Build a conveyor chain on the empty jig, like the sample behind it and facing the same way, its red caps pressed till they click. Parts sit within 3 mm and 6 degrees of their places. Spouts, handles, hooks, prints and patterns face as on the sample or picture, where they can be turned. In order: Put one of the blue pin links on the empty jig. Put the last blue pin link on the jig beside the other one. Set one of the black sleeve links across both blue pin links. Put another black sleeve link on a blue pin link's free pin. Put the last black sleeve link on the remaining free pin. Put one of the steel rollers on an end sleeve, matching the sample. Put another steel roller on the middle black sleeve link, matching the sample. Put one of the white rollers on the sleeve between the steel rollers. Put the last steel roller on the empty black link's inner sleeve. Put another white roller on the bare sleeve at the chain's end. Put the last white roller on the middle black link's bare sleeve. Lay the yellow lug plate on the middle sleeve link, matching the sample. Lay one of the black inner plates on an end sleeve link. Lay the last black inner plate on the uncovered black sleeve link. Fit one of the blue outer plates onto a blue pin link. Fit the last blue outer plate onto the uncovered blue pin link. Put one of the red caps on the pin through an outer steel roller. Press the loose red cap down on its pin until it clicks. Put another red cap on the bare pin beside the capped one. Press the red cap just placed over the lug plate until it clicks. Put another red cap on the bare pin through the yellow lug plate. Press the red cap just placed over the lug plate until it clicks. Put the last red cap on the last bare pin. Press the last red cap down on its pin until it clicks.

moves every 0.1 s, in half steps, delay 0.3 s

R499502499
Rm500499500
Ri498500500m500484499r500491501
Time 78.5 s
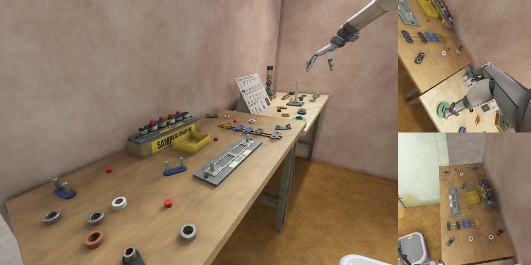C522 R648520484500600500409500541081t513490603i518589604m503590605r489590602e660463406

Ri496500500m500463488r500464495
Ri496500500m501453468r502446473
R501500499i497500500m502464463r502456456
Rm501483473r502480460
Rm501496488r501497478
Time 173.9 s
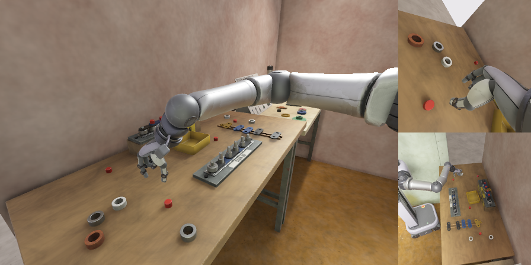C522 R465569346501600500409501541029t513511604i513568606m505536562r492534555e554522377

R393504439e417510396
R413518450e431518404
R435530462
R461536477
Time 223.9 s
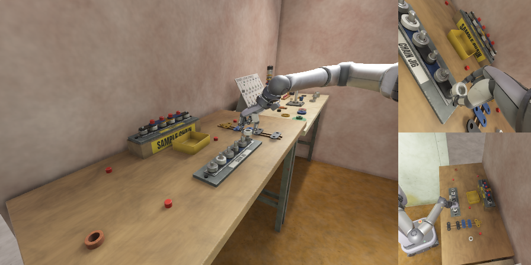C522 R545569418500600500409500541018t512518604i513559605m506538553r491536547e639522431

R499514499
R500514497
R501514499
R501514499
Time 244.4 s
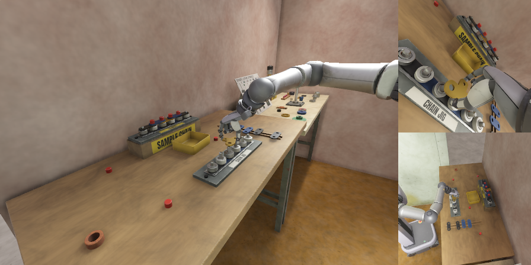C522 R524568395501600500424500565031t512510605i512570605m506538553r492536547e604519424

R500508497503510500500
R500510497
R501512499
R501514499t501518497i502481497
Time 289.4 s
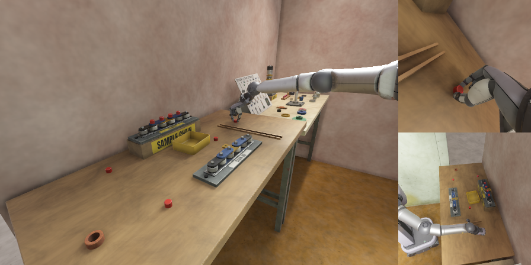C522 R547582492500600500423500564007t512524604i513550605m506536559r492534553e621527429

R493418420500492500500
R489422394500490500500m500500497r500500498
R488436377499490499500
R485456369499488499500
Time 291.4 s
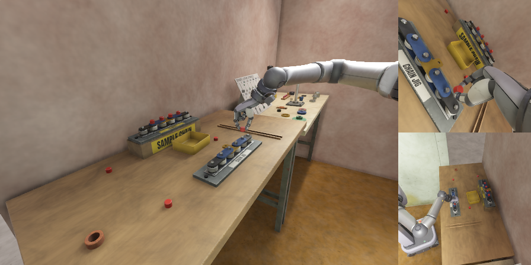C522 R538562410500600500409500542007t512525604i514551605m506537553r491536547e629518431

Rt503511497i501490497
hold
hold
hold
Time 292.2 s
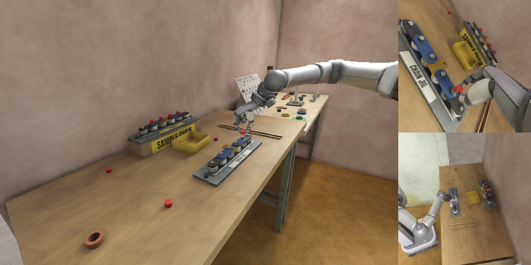C522 R538564408500600500409501541007t514525604i513551605m506537553r491536547e628519431

R500512500
R499512499
R500514497
R499514499
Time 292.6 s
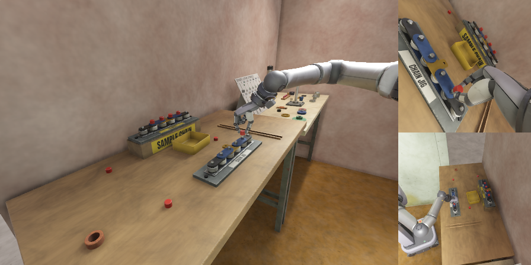C522 R538565408501600500409501541007t513525604i513551605m506537553r491536547e628519431

R500514497
R499514499
R501514499
R500514500
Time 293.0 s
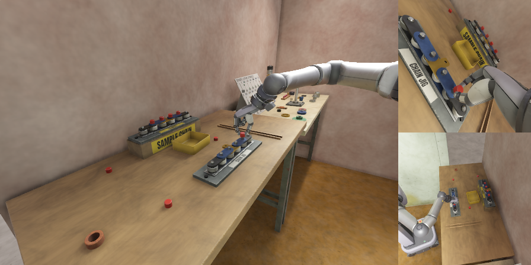C522 R538567408501600500409501541007t513525604i513551605m506537553r491536547e628520431

R501514499
hold
R500508497
hold
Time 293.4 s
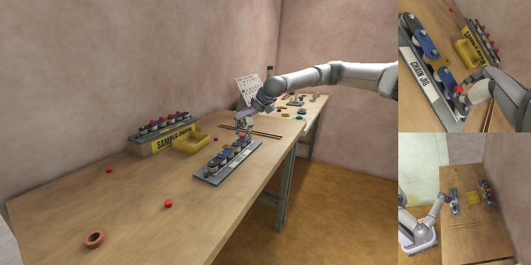C522 R538569408500600500409501541007t513525604i513551605m506537553r491536547e628520431

hold
Rt500507498i501492497
R500504500t500503499i500497499
Rt500499500i500501500
R500502500t500498500i500502500
R500500500t500497500i500503500
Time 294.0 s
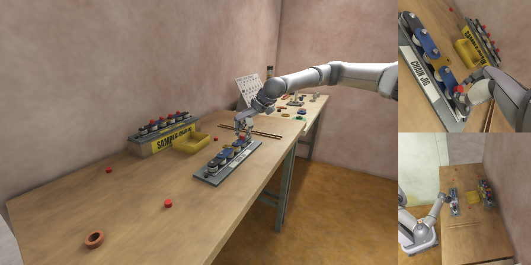C522 R538570408500600500409500541007t512524604i513551605m506537553r491536547e628520431

R500496500t500497500i500504500
R499492499
R499490499t501500500i500503500m500499504r500499504
R499488499t501500500i500502500m500499506
R494490500m499499506r500499505
R493490502m499500505r501499504
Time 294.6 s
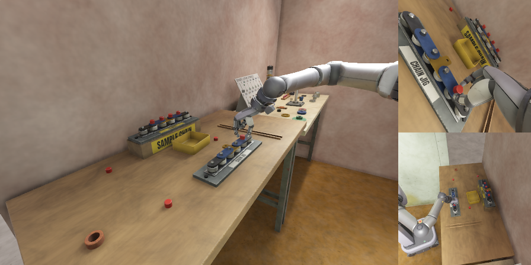C522 R538569408501600500409501541013t512521604i513556605m506537553r491536547e628520431

R490494502r501499504
R489496503
R487500505501500501500m500500502e490506499
R486502503
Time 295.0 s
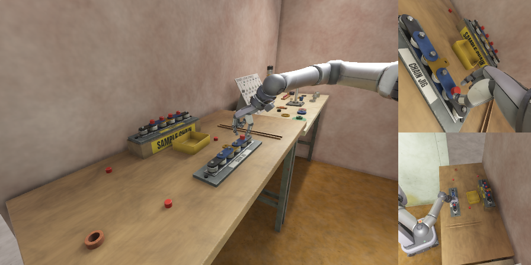C522 R537567409500600500409501541013t513521604i513558605m505536560r491534553e628519431

R489502503
R489502503
hold
R494504500
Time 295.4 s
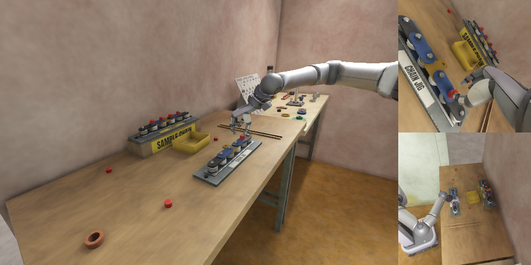C522 R535567409500600500409500541013t513521604i513558605m505536562r492534555e626520430

R497508500
R499510499t500500501
R499514499
R500520500
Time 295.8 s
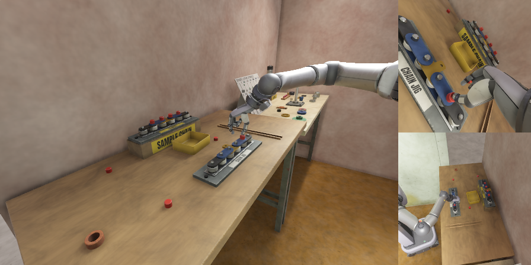C522 R534567410500600500409500541013t513521604i513558605m505536562r492534555e625520430

R500524500
R500528500
R500532500t500499500
R501536501
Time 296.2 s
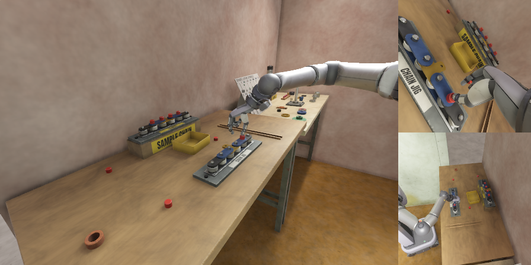C522 R534567410499600500409499541014t513521605i513558605m505536563r492534555e625520430

R500538503
R500542503
R500542503
R500546503
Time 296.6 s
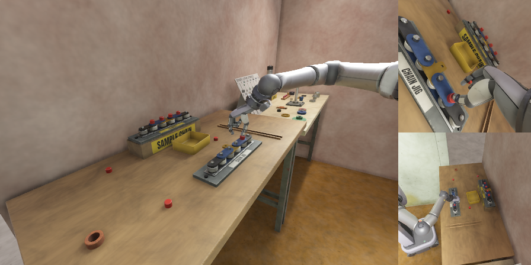C522 R534567409499600500409499541014t512520604i513558605m505536563r492534555e625520430

R500548503
R494506503500500500500t502499502
R497506506
R496506504
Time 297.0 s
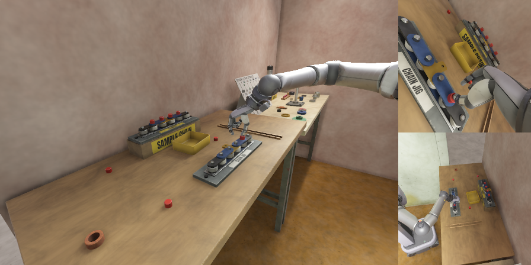C522 R534567409499600500409499541014t511521603i513558605m505536563r492534555e624520430

R501508501501500501500t502500501
Rt502501501
hold
Rt502499500i500502500
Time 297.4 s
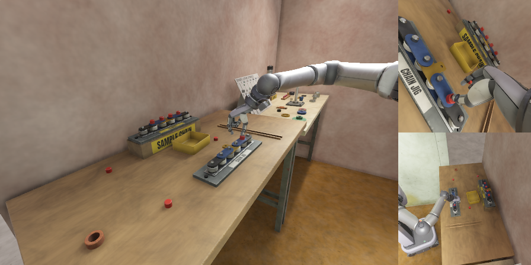C522 R533567410500600499409500541015t512520605i513558605m505536563r492534555e624520430

R503502500t502497500
R501490501
R491484513t501496499
R477482528t499498499
R460490553503502500500t498500499
R443498573
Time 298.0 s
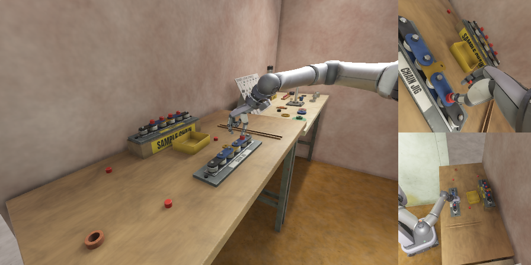C522 R534567410500600500409500541016t514519605i513560605m505536563r492534555e625519430

R433510590e452506491
R429524595e446514488
R437544586
R450558568
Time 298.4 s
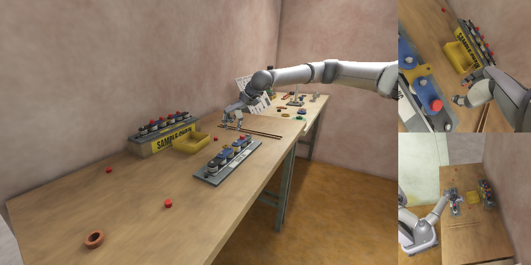C522 R529564416500600500409500541018t513517604i513560605m505536563r492534555e622518430

R468556544
R484546520
R493528507
hold
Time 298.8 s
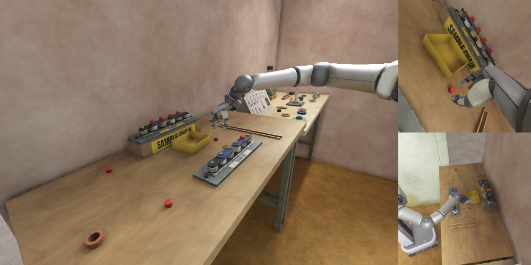C522 R517570432501600500409500541018t512518604i513560605m505536563r492534555e613521428

hold
hold
hold
hold
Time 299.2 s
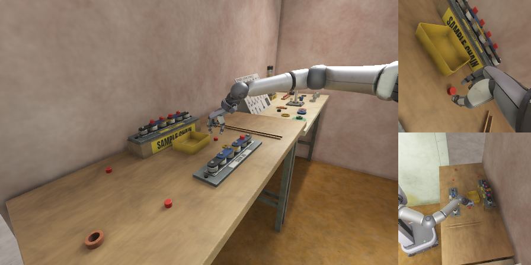C522 R515575435500600501409500541018t512518604i513560605m505536563r492534555e611523427

hold
R501506499
R500510497
R500518497
R497522497
R499526499
R499526499
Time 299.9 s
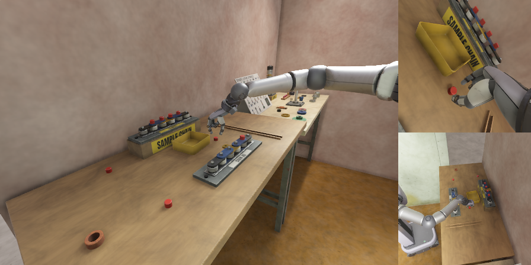C522 R515576435500600501409500541018t512518604i513560605m505536563r492534555e611523427

R500522497
R500516497t500504500i499496500
R500512497t500505500
Rt500505500i500495500
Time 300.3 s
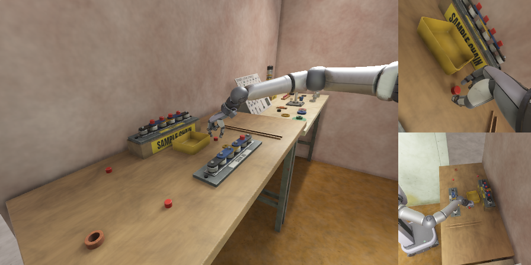C522 R515580435500600501409500541018t512518604i513560605m505536563r492534555e610524426

R500504500t500504500i500495500
R500502500t500504500i500495500
Rt500504500i500495500
Rt500504500i501494500
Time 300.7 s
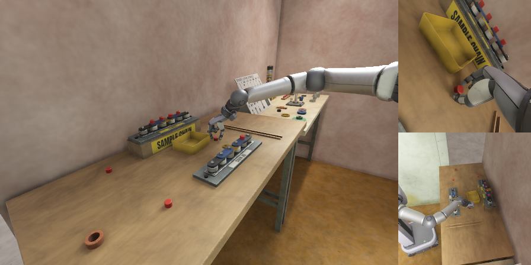C522 R515582434500600501409500541012t513522604i512557605m505536563r492534555e610525426

Ri501495499m500500499
Rt501507498i502492497m500500498r500501498
Rt501511496i502489495m500500497r500500497
Ri501490496
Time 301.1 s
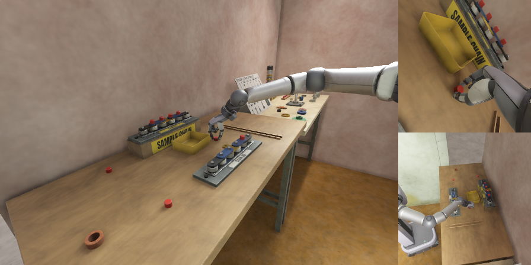C522 R515582435500600501409500541007t513524605i513553606m505536563r492534555e610525426

R500498497t501513496i501489496m500500497r500500498
R500492497i501489497r500500498
R503478494t502513497m500500497r500500498
R506460484e510490504
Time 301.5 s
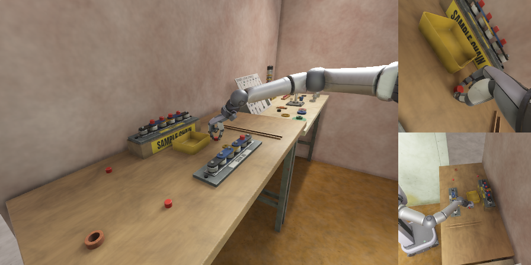C522 R515582435500600501409500541006t512525604i513551605m505536560r492534553e610525426

R514442467t502512497i502488496m500500497r500500498
R523428445
R531424425
R537430409m500500498r500501498
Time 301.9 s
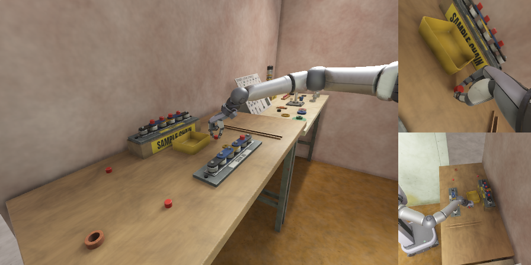C522 R515579434500600501409500541006t513525604i513552606m505536557r492534551e611524427

R541446399
R544466394
R543482398m500501499r499501499e507492501
R540494404499498499500e504498501
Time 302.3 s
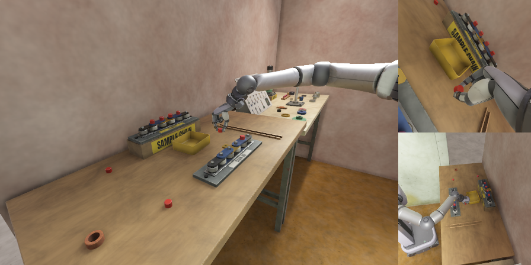C522 R519567423500600501409499541006t513525604i513551606m505537555r492534549e615519428

R532500421e501502501
R525506441
R515512463
R508516480
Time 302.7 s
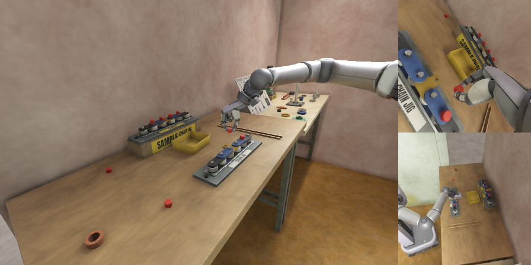C522 R527562406500600501409499541006t513525604i513551606m505537553r491535547e617517428

R504518490
hold
hold
hold
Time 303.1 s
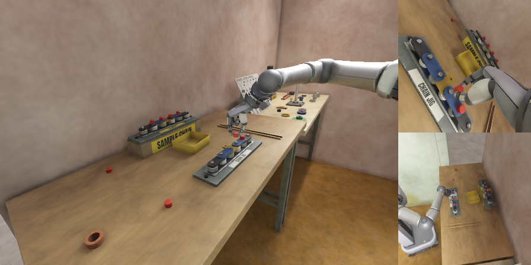C522 R530563399500600501409500541006t513525604i513551606m505537553r491536547e617518428

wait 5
R499506499
R499508499
R499512499
R500512500
